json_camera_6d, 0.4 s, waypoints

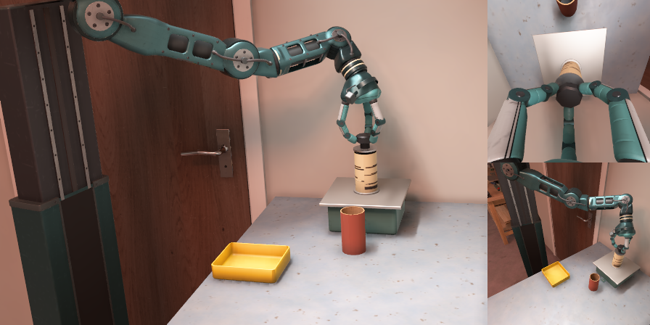R 302 -66 1755, 14 95 28, -59 -15 80, 38, tips 0 -27 153, 24 14 151, -23 13 151. Base. Camera 1570, -8 -96 -28
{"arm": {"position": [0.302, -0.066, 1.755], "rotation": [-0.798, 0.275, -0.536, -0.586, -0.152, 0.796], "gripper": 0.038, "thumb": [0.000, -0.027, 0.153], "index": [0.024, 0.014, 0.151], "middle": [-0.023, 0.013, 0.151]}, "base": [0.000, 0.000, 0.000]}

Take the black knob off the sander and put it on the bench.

{"arm": {"position": [0.301, -0.071, 1.754], "rotation": [-0.123, 0.287, -0.950, -0.987, 0.063, 0.147], "gripper": 0.023, "thumb": [0.000, -0.010, 0.145], "index": [0.005, 0.002, 0.143], "middle": [-0.006, 0.002, 0.143]}, "base": [0.000, 0.000, 0.000]}
